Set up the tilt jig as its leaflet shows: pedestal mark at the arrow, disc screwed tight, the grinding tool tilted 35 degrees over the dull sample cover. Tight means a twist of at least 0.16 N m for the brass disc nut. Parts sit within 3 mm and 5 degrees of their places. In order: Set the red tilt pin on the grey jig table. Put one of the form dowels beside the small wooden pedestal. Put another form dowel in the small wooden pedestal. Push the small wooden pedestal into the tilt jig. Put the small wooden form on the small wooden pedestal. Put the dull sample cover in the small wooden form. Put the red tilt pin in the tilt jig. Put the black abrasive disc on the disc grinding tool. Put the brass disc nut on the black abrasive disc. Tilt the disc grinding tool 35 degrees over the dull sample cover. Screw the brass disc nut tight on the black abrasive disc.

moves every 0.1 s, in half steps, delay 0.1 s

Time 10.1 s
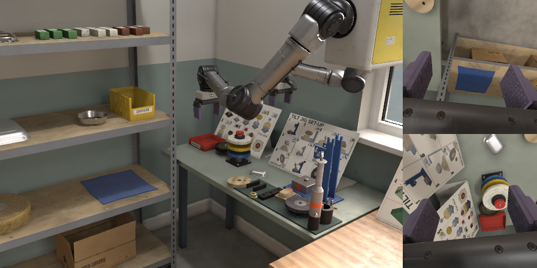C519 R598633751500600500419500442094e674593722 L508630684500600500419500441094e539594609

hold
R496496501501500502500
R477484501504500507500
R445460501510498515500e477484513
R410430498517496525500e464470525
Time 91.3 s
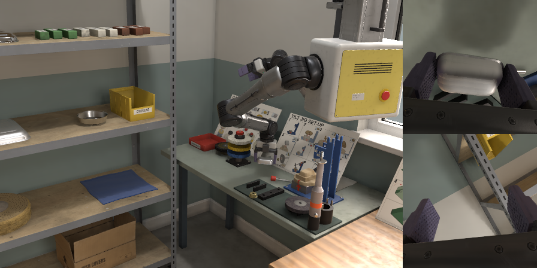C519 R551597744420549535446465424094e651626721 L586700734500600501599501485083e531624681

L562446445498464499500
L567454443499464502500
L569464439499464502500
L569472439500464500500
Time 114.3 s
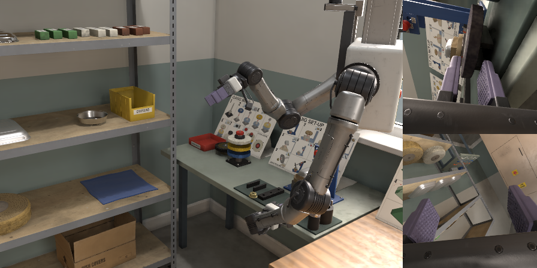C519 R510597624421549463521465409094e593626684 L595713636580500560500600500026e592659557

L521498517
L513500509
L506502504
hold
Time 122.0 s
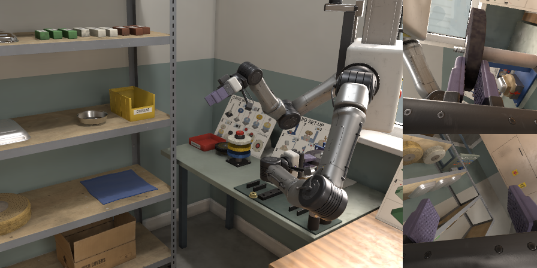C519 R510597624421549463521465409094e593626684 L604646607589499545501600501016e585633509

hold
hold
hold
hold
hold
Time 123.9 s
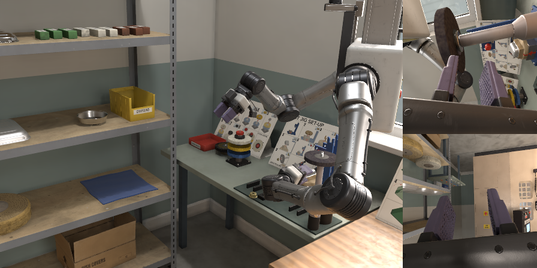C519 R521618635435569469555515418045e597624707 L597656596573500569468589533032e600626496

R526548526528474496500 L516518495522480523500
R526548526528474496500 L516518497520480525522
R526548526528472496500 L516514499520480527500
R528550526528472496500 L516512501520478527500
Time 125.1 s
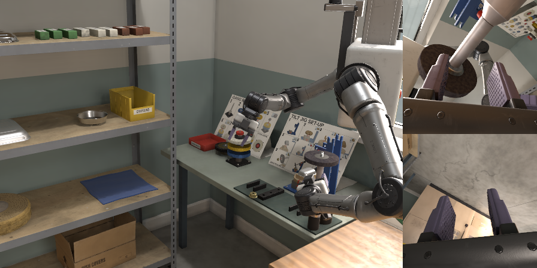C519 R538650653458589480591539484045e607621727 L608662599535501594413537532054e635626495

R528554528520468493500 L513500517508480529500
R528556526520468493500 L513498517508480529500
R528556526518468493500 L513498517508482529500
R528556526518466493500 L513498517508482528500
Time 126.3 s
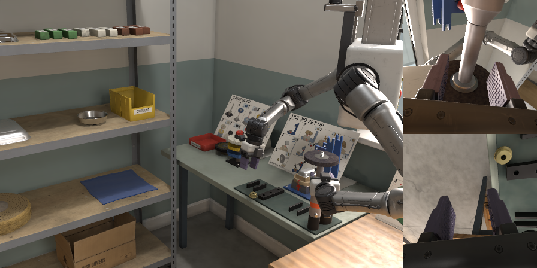C519 R554685669486599493578516561045e612620733 L613662605512500599401500512054e656627503

R519554519509466489500
R519558519509468489500
R522564521507468489500
R522568521507470489500
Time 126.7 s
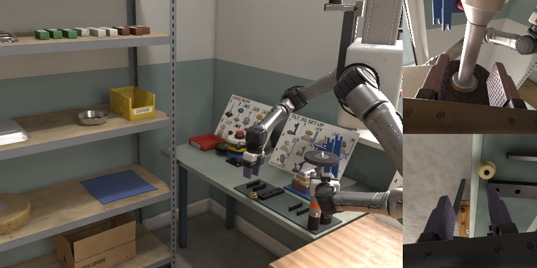C519 R558697673494600497562506579045e612622731 L613662605512500599401500512054e656627503

R517558517505476492500
R511542509504484496500
R506522506502490498500
hold
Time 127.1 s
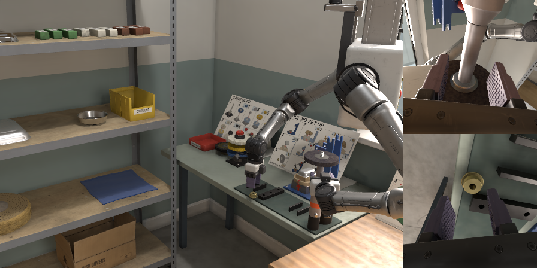C519 R562708676500600500548500587045e612624729 L613662605512500599401500512054e656627503

hold
hold
R500518502500502500500e498502494 L503500516
R502534504 L506500534
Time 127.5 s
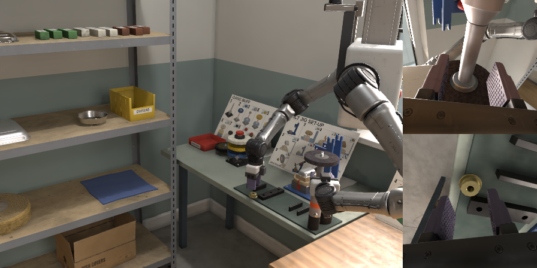C519 R562710676500600500548500588045e611624728 L613662606512500599401500512054e655627504

R502540504 L507500540
R502534502 L505500536
R500530500 L504500530
R500528498 L502498526e488514507
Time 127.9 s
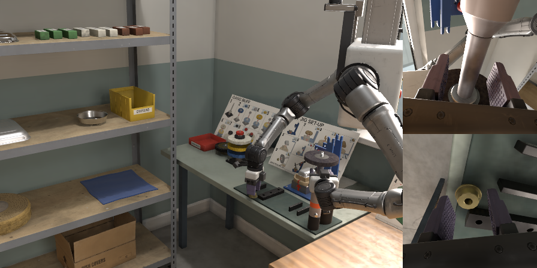C519 R562717677500600500548500588045e612628725 L614662614512500599401500512054e655632508

R500518500 L503498516e490508503
L500500504
hold
R500498500500500500460 L500500500500500500460
R500498500500500500460 L500500500500500500460
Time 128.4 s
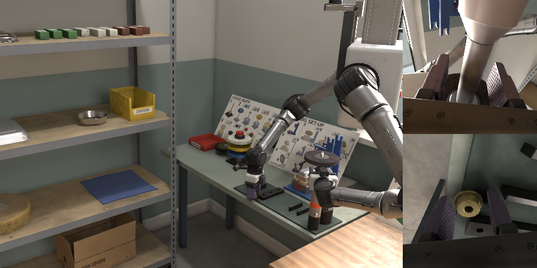C519 R562720677500600500548500588045e612629724 L614662616512500599401500512054e654633508

R500500500500500500460 L500500500500500500460
hold
L500500500500500500460
R500500500500500500462 L500500500500500500460
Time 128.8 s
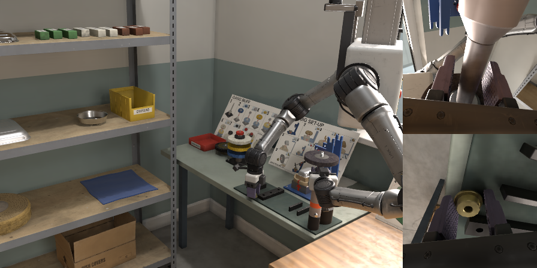C519 R562719677500600500548500588029e612629724 L614662616512500599401500512031e654633508

R500500500
hold
hold
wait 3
R500474500 L500482502
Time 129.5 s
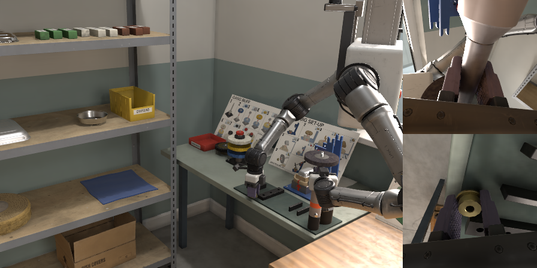C519 R562719677500600500548500588028e612629724 L614662616512500599401500512024e654633508

R500448500 L496466504500502500500
R494428502500494500500 L487456515500508500500
R492424505500486500500 L474460526502512500500
R486410507500476500500 L465468537502518502500
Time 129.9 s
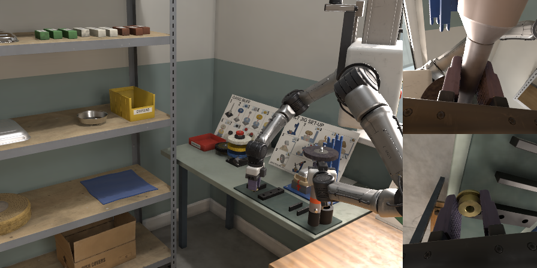C519 R562706677500600500544500590028e611622730 L612655618517501599401501517024e647634506

R487400509500468498500 L459476545502522502500
R487396509500462498500 L455484549502524502500
R487394509500462500500 L456488551502526502500
R488394507498462500500e484428529 L460490553502526500500
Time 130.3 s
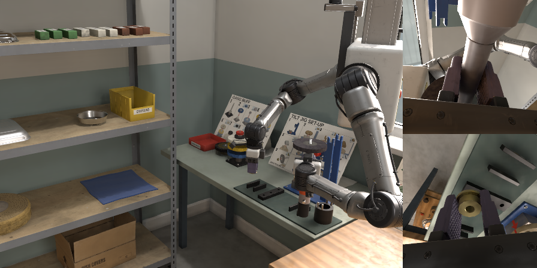C519 R559685679500600500520500598028e608610737 L603652628534500594406501534024e627645513

R492392505500462498500 L462492553500524500500
R494390504500462498500 L462494553500524502500
R496390502500462500500 L462496553500524502500
R500390500500464500500 L464498555502526500500
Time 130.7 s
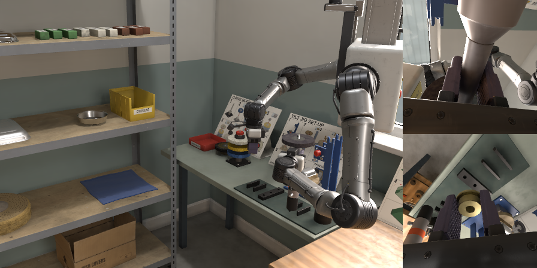C519 R558662679500600500493500600028e606595742 L595652639551500586414501551024e610653527

R504392498500464500500 L466500557502524500500
R506394496500464500500 L466502555502524502500
R509400491500462498500 L468504554500524502500
R517408485500462498500 L472506554500522500500
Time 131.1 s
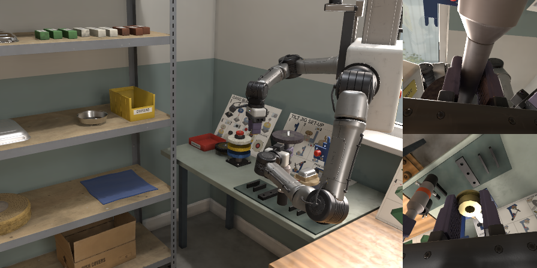C519 R560640679500600500467500594028e605582745 L589653650566500575425501566024e596657543

R525420478500462500500 L474508552500520500500
R532438470500462500500 L481510543500518500500
R537454461500462500500 L484512533500514502500
R541472455500462500500e485476489 L489510519500508500500
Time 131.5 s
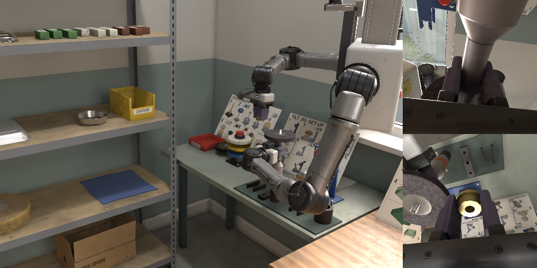C519 R566626673500600500442500581028e604574745 L584656660575500566434500575024e587657557

R545486453500462498500 L495510510500504500500
R549500450500464498500 L498512504
R547510451498466500500 L498514502
R537520461498474500500 L498514500
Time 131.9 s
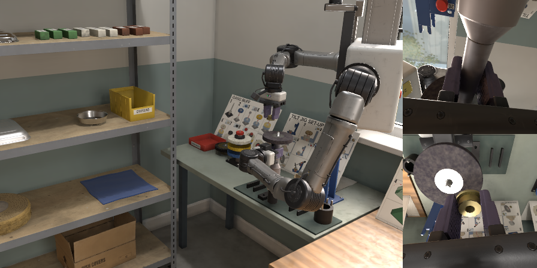C519 R576625662500600500422500563028e600573741 L584659661576500565435500576024e587657559

R526524472500480500500 L498512500
R515530485500488500500 L500506500
R507532491500494500500
R502534498
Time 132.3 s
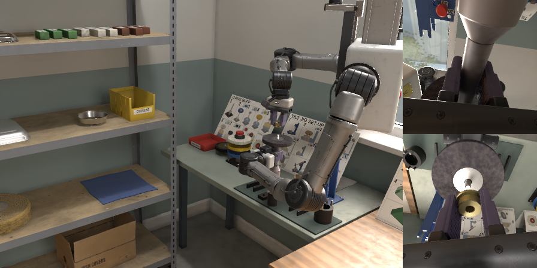C519 R580631658500600500416500555028e597577738 L584662661576500565435500576024e587658559

R500532500
R500520500
R500506500
hold
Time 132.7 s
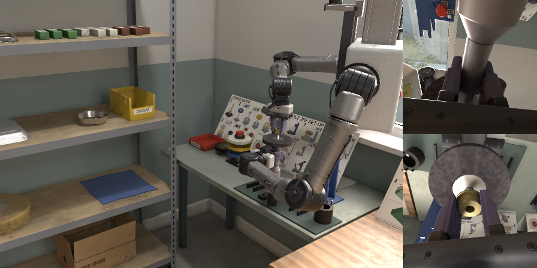C519 R580636658500600500416500555028e598580738 L584662661576500565435500576024e587658559

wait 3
L498502502
L498504502
L500496500
hold
L500496500
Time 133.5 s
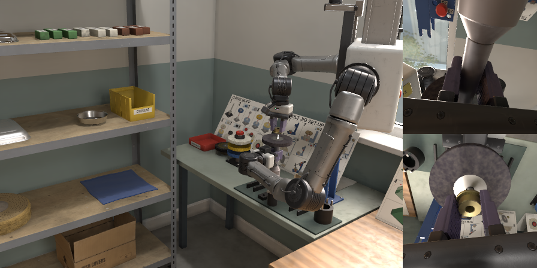C519 R580636658500600500416500555028e598580738 L584662661576500565435500576024e587658559

hold
hold
hold
R502504502
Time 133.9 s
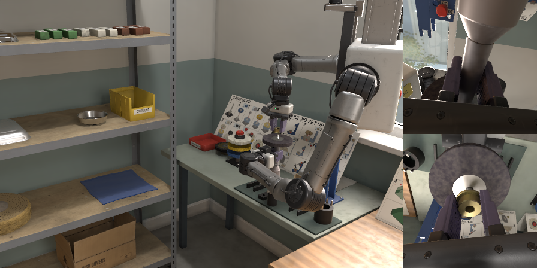C519 R580636658500600500416500555028e598580738 L584662661576500565435500576024e587658559

R504508504500498500500 L498498502
hold
hold
hold
